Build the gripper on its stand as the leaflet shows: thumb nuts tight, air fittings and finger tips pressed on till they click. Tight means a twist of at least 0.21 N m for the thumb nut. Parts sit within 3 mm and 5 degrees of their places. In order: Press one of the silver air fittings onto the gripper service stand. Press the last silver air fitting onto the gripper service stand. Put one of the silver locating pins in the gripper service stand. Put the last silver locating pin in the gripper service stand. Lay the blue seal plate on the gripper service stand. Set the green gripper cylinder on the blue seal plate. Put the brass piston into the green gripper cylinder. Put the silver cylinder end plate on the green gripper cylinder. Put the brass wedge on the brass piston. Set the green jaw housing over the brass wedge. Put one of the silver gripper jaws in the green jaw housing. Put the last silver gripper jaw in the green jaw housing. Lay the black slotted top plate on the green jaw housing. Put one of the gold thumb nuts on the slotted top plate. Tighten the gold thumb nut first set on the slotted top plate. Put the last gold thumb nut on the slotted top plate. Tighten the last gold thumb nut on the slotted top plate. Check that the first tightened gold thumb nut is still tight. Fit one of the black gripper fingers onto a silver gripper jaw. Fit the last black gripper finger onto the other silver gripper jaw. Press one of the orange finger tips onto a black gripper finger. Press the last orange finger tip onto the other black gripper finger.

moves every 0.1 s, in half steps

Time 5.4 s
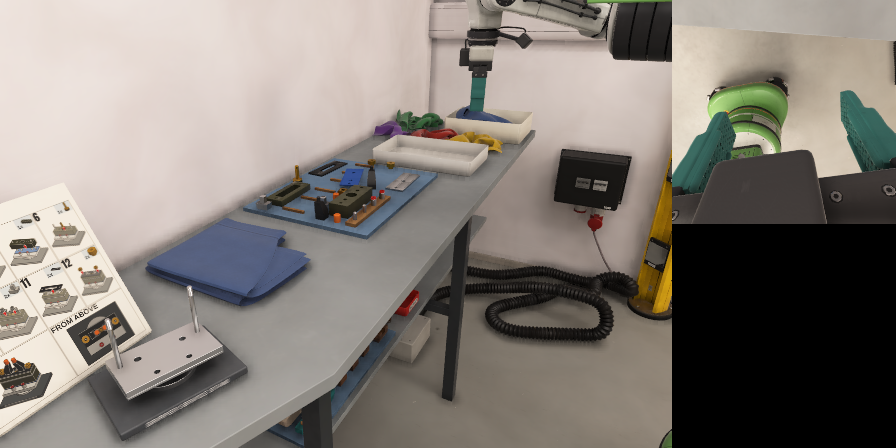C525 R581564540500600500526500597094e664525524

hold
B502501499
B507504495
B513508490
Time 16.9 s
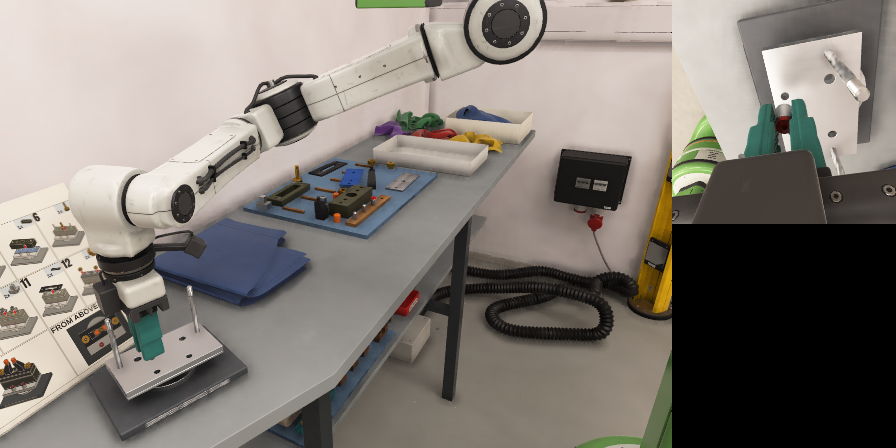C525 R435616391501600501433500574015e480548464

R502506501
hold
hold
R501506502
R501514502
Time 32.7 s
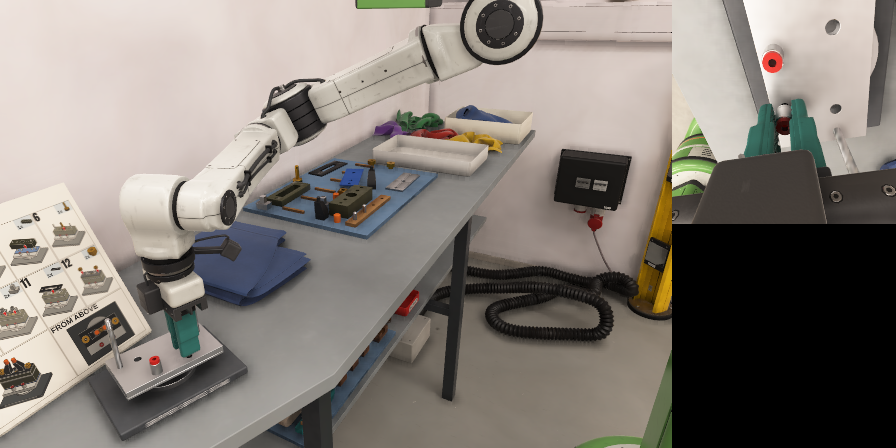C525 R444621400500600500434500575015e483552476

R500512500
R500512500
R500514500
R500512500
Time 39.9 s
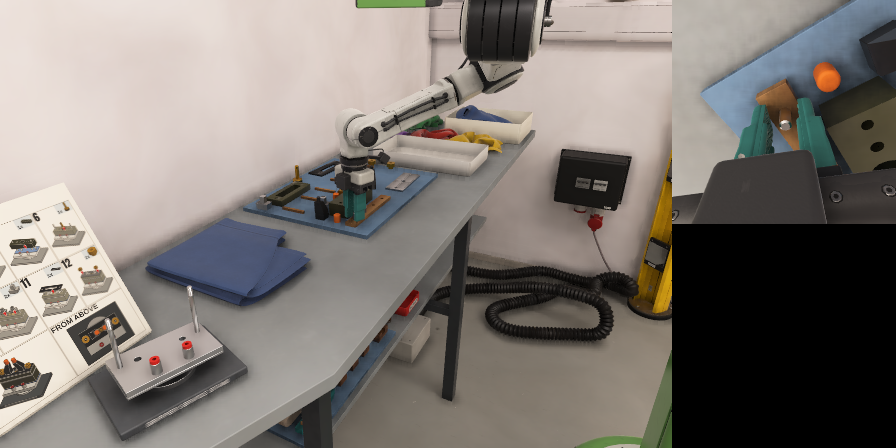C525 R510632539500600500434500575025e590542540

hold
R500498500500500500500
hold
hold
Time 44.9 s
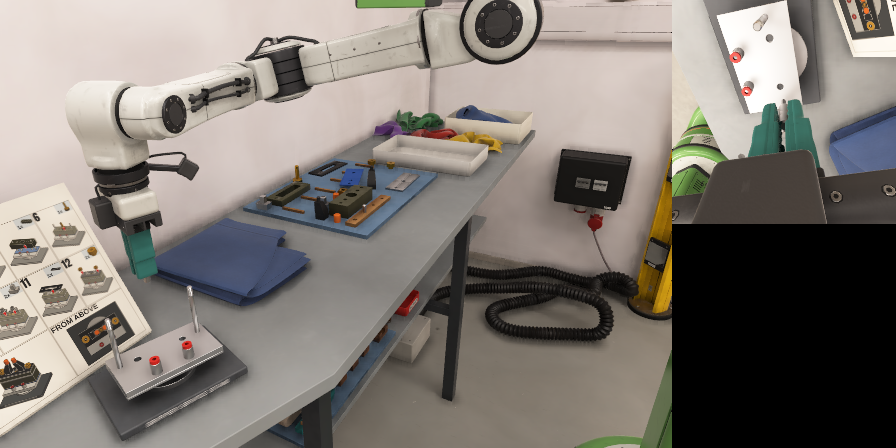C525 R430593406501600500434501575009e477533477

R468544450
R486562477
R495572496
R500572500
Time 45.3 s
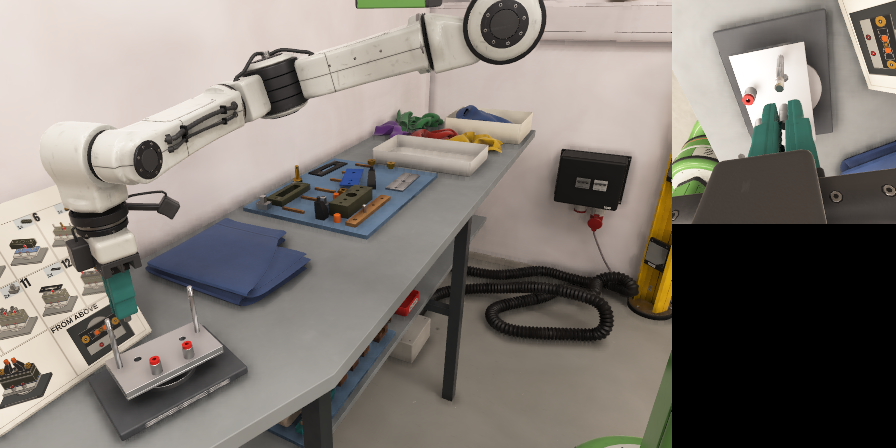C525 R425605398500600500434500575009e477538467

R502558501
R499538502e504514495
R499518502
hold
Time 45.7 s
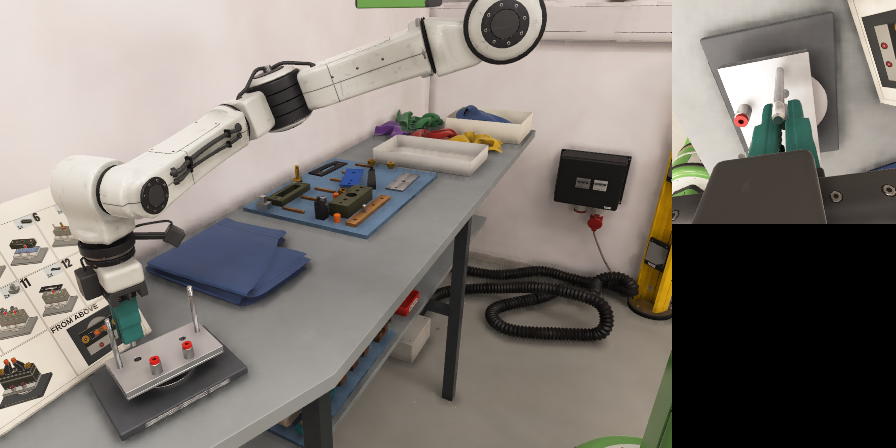C525 R425614398500600500434500575009e478542465

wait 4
R500498500
hold
R499498502
hold
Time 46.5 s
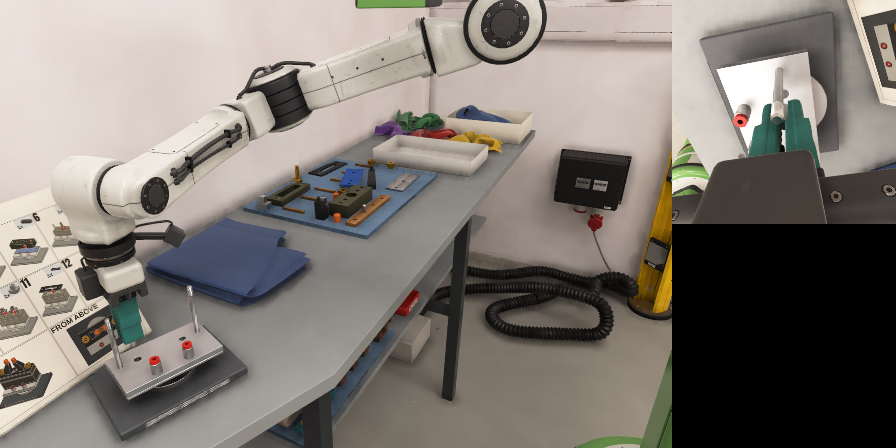C525 R425614399500600500434500575009e478542466

R500498500
R501500498
R500508500
R500518500
R502522499
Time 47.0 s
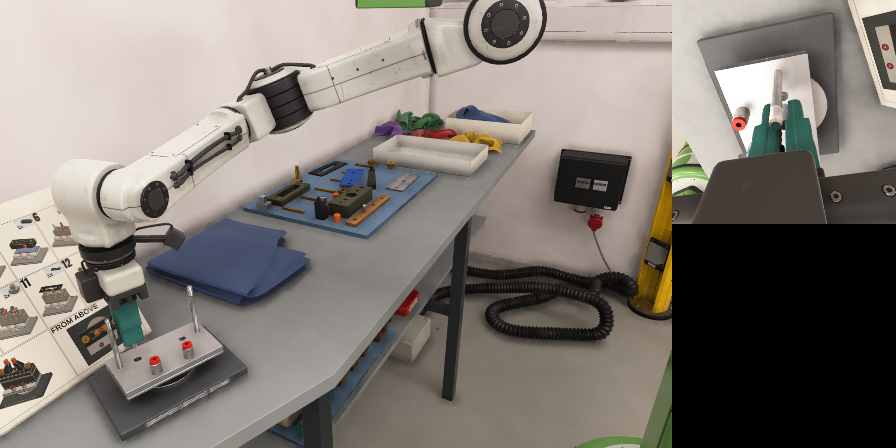C525 R425616399500600500434500575009e478543465

R502522499
R500516500
R500512500
R501510498
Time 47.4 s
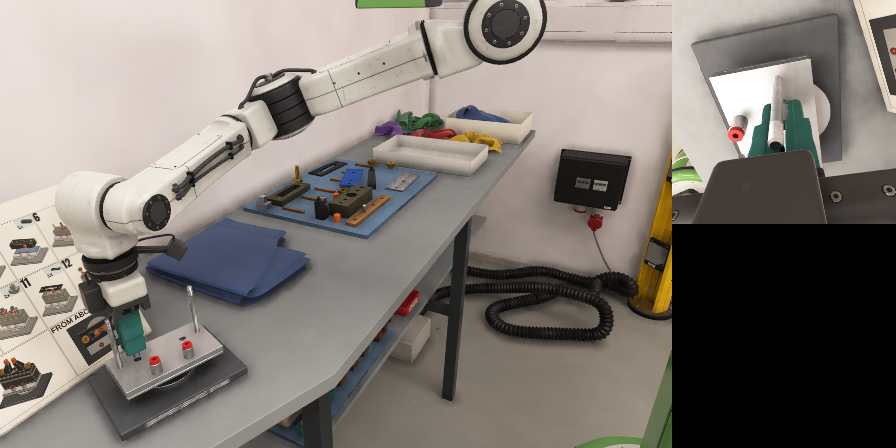C525 R425620399500600500434500575009e479545464

R501512498
R500512500
R502512501
R502516501
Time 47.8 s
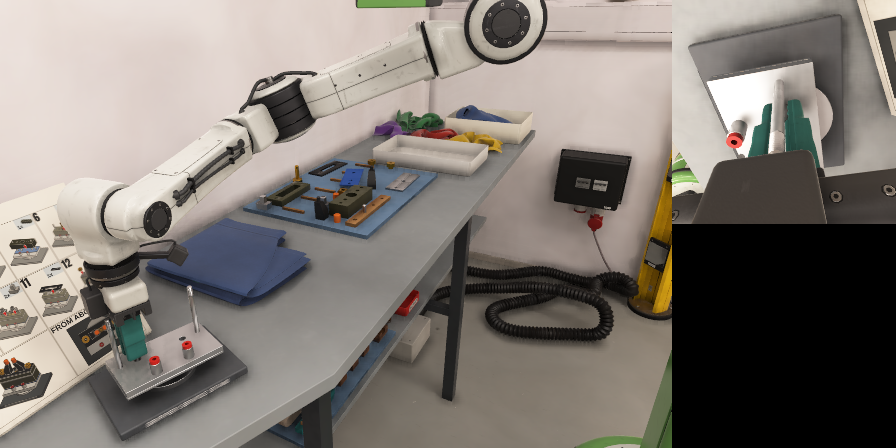C525 R425623398500600500434500575009e479547463

R500510500
R500504500
R500504500
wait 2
R500502500
R500500500500500500514
R500500500500500500510
hold
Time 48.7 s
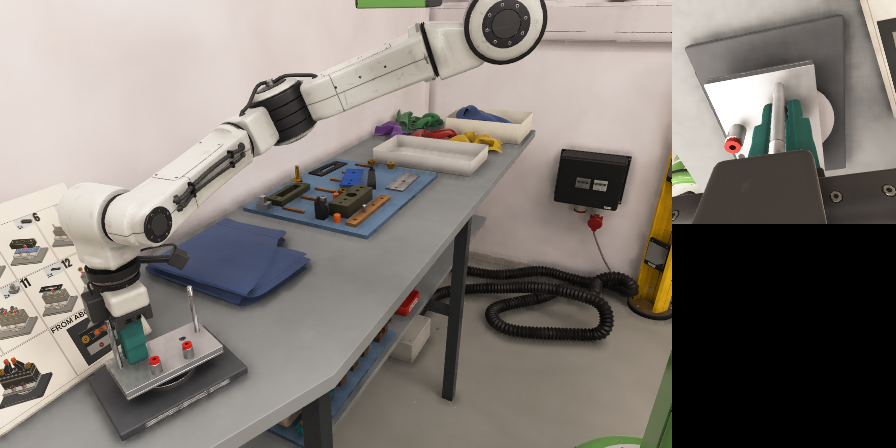C525 R425624398500600500434500575009e479547463

hold
hold
R500498500
R500496500
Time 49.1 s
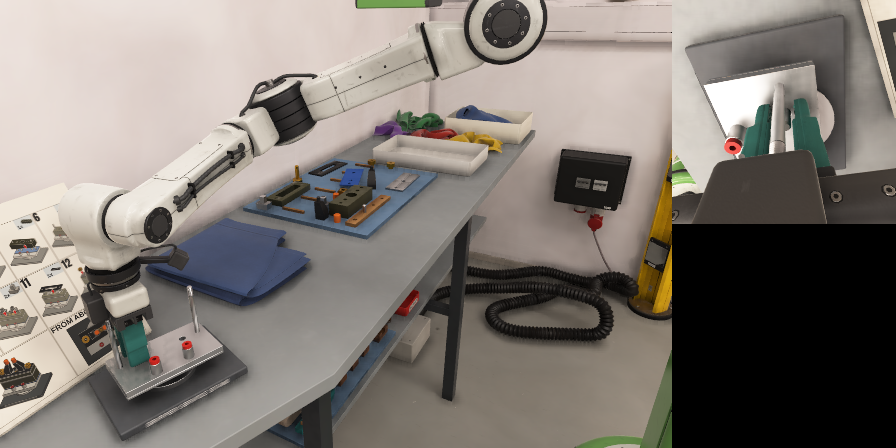C525 R425624398500600500434500575019e479547463

R500484500
R500468500e493480509
R500442500e490466514
R502420501e489458518
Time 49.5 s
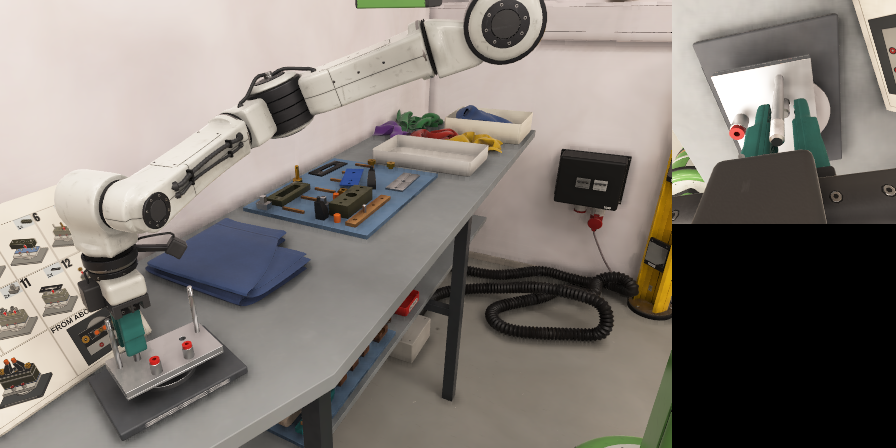C525 R425617398500600500434500575019e478543465

R501406502e488454520
R504408507500502500500e490456522
R517428530500504500500e500472546
R535452555501508498506e511486572
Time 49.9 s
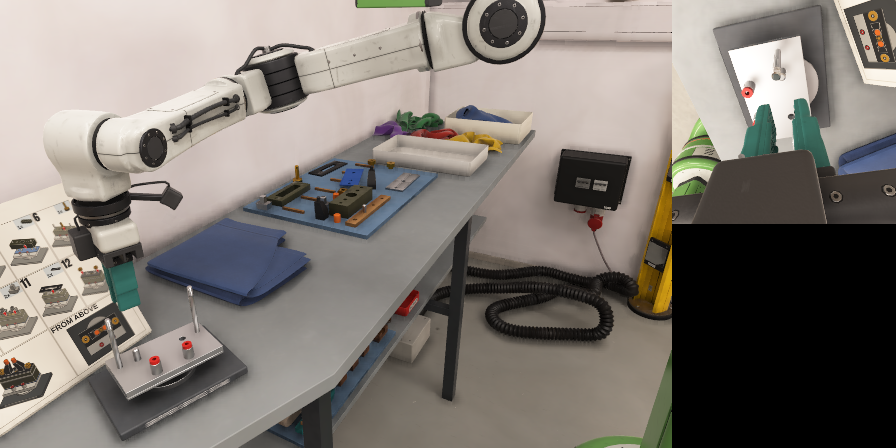C525 R427599401499600500435500576019e477535471

R548476580501512498500e523496596
R555492592500514500500
R560502600500514500500
R560506600501514498500
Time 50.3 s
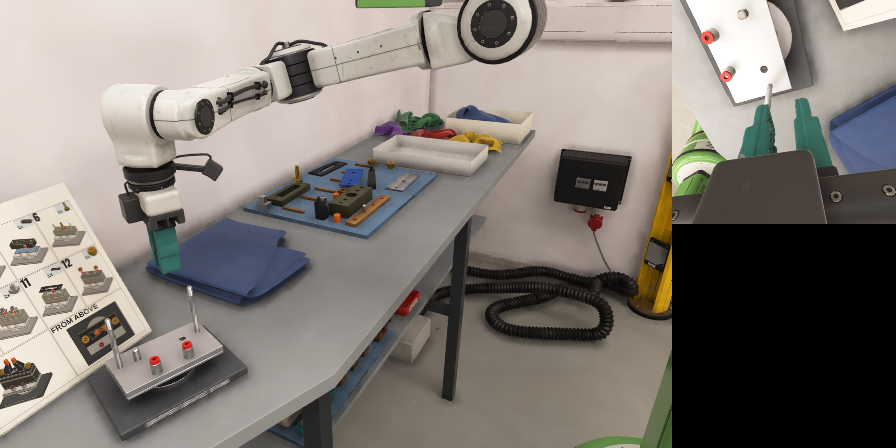C525 R438595419499600500442500582025e484536493

R560508600501516498500e556512597
R560508600501516498500e563508594
R560510600501514498500e571510590
R560512598501514498500e577514583
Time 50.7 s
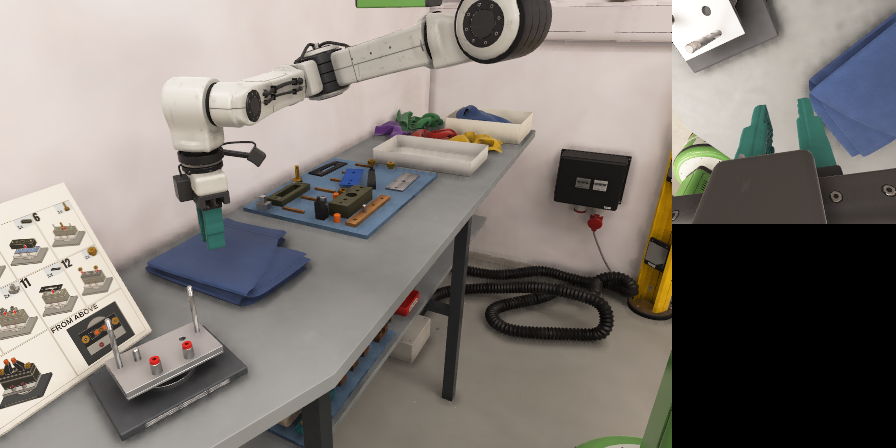C525 R450597441499600500451500587025e497539513

R560512598501514498500e581508581
R558510597500514500500
R558512597500514500500
R558514597501516498500
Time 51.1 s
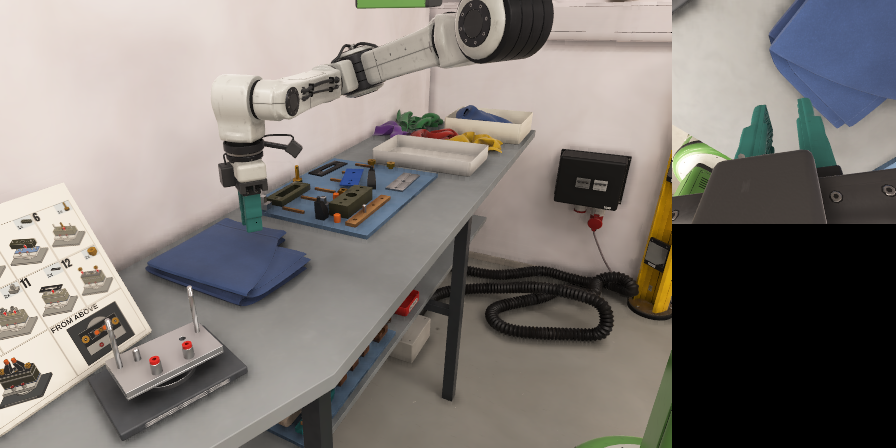C525 R463600461499600500461500592025e516541529

R558512597501516498500e600498557
R559512595501514498500e604494552
R558512597500514500500e608492544
R558512597500514500500
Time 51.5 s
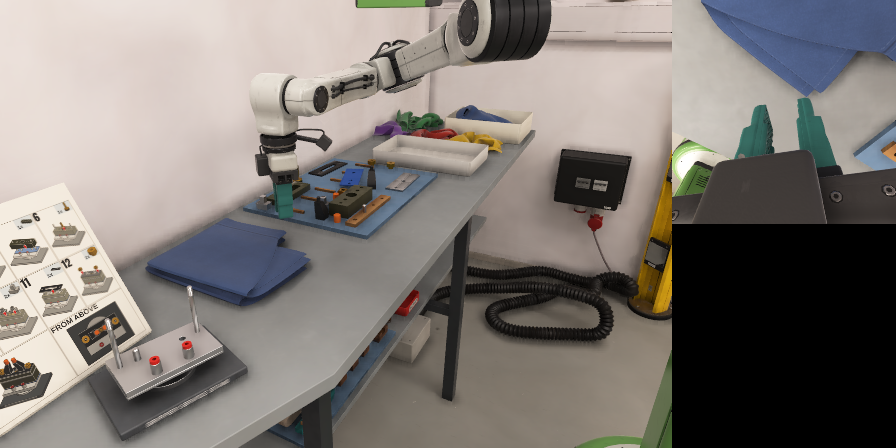C525 R475602482500600500471500596025e539541540

R558510597500514500500
R558510597501514498500
R558512597501514498500
R558512597502514501500e602482507
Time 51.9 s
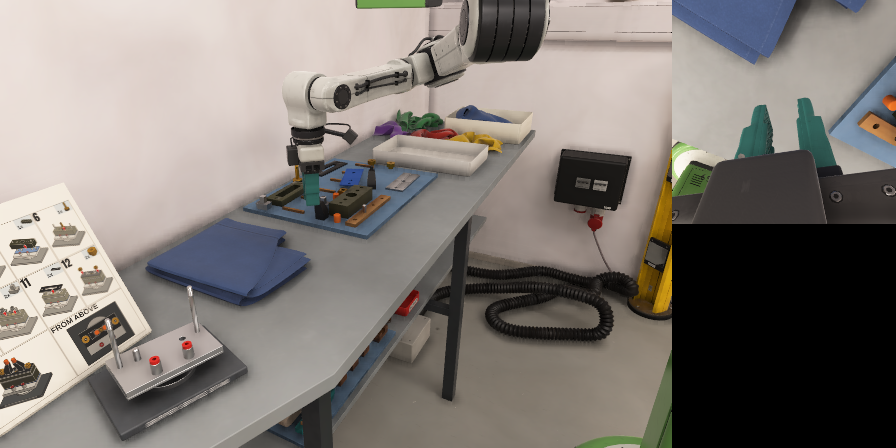C525 R488605503500600499481501598025e563539545

R558512597502514501500
R558510597500514500500
R558512597501516498500
R558512597501516498500
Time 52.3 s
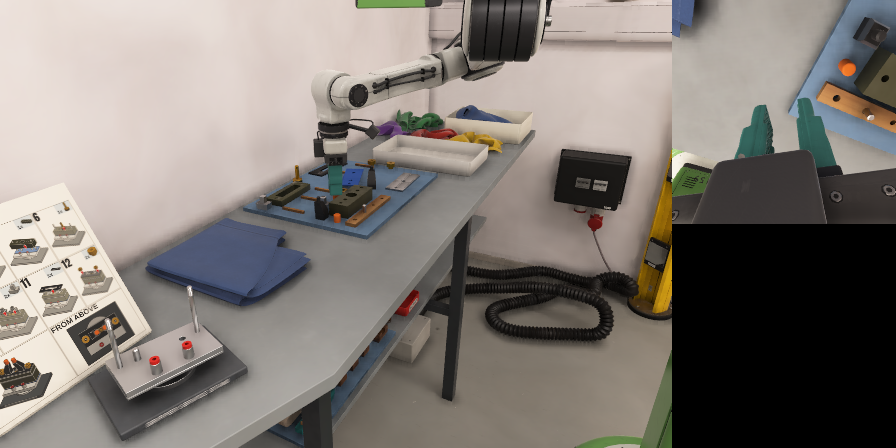C525 R500607524500600500492500600025e583536544

R558512597500514500500
R556512597500514500500e564482487
R552518589502512501500
R546526575502512501500
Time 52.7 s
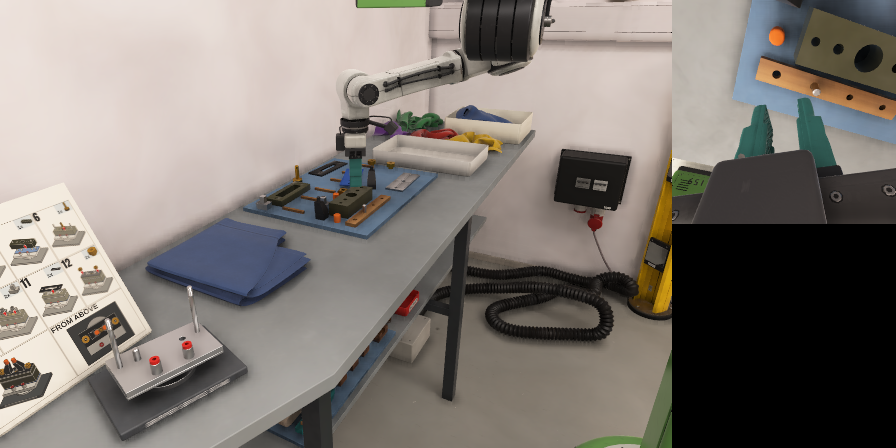C525 R513611544500600500502500600025e597533541

R530528550500508500500
R516524525
R506516508
hold
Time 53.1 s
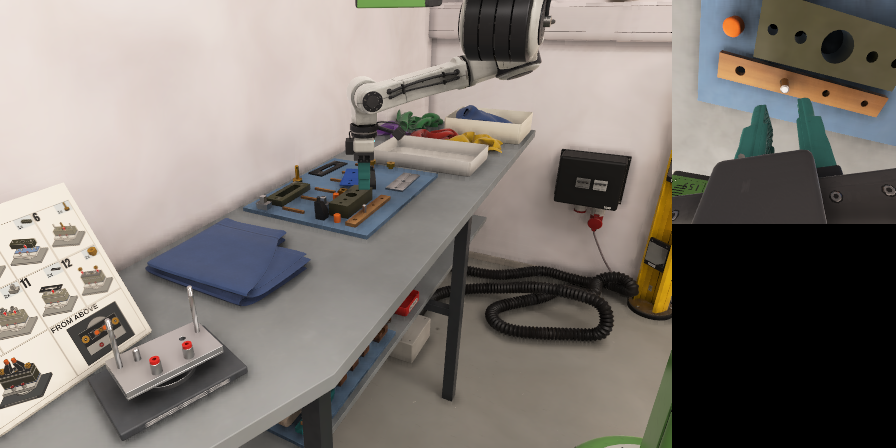C525 R517616551500600499506501600025e600536539

hold
hold
R500508500
R500520500
R498538499
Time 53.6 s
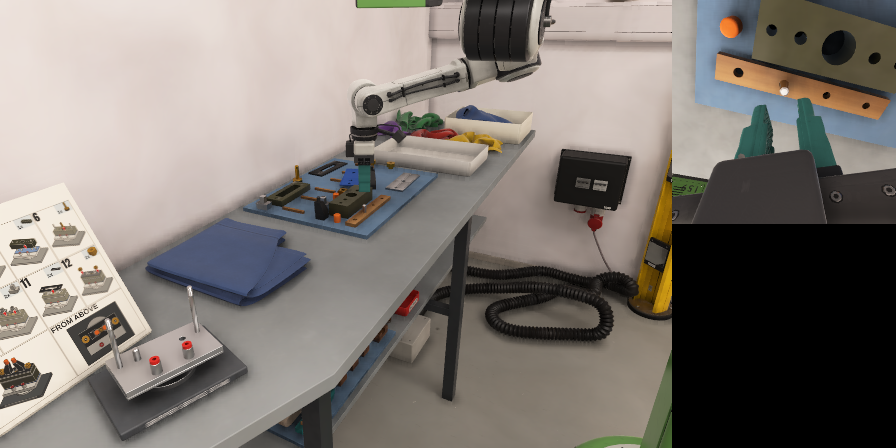C525 R517618551500600500506500600025e599537539

R498554499
R498556499
R500548500e491522495
R500534500
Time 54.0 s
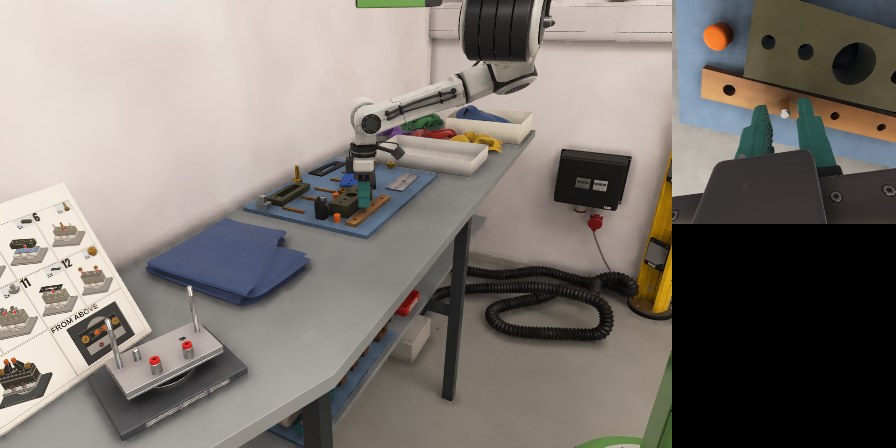C525 R517629551500600500506500600025e597543538

R500520500
R500508500
hold
hold
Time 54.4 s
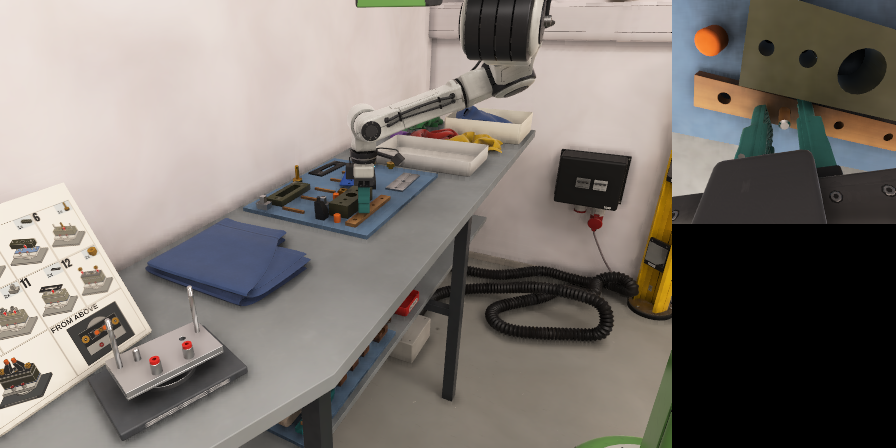C525 R517632551500600500506500600025e597544537

R500500500500502500475
hold
hold
hold
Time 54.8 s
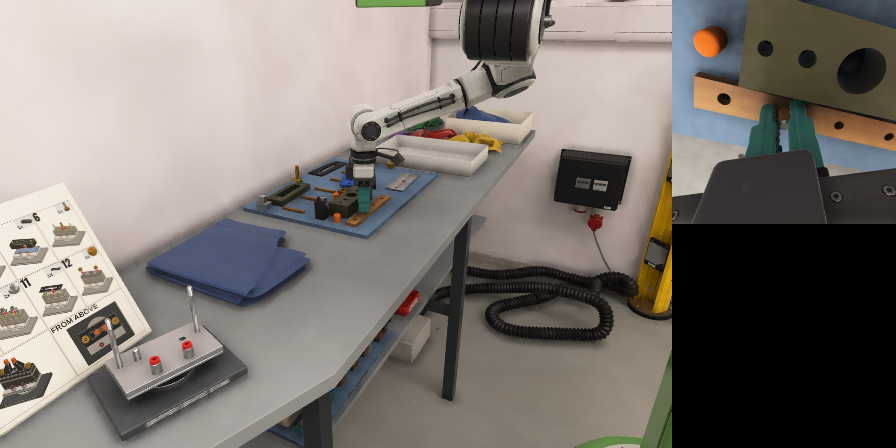C525 R517632551500600500507500600010e597545537

hold
hold
R500498500
R500488500
R500476500
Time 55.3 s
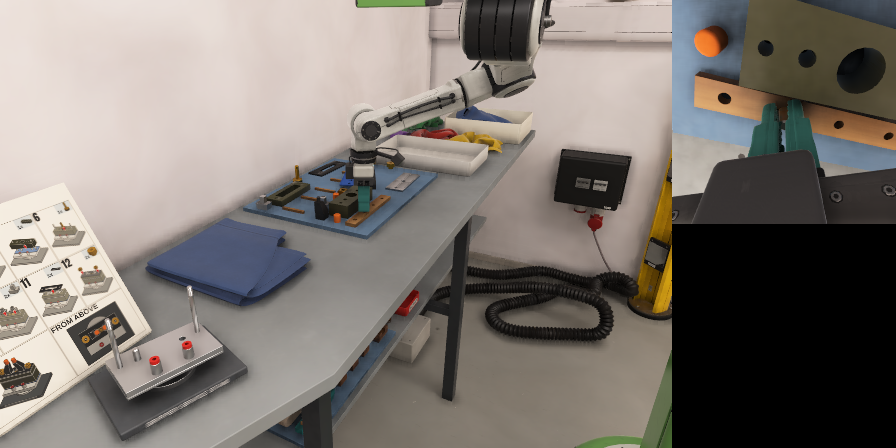C525 R517631551500600500507500600009e597544538

R500458500
R501444498
R501432498
R500428500
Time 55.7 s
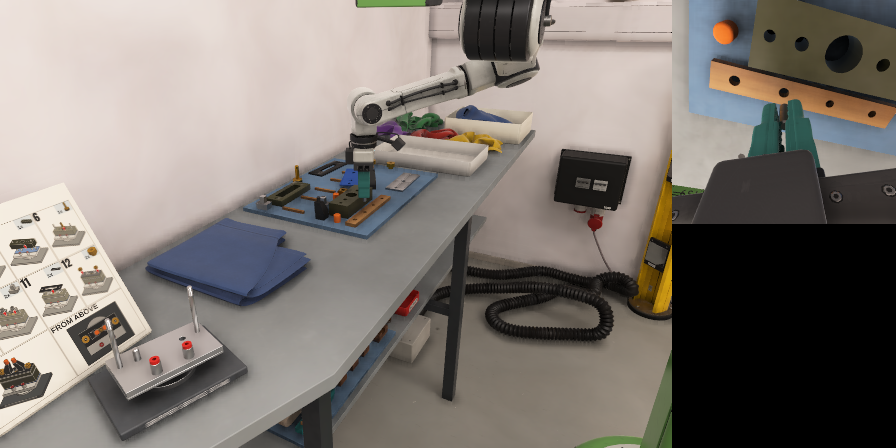C525 R517620551500600500507500600009e599538539

R500444500e506462508
R500464500
R500484500
hold
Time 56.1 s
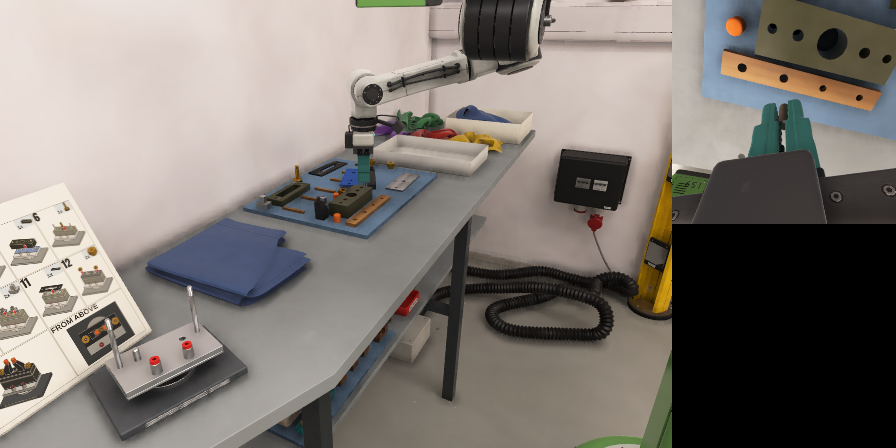C525 R517611551500600500507500600009e600533540

hold
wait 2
R498490493
R492480483500498500500
R478474461500496500500
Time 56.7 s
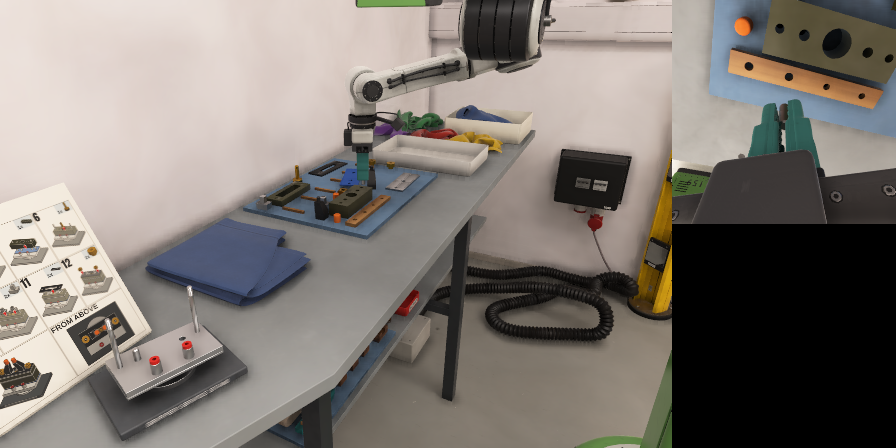C525 R515609549500600500506500600009e600532540

R465476438500494500500
R454478419500492500500
R450482409500492500500e446504516
R448484405500492500500e435504517
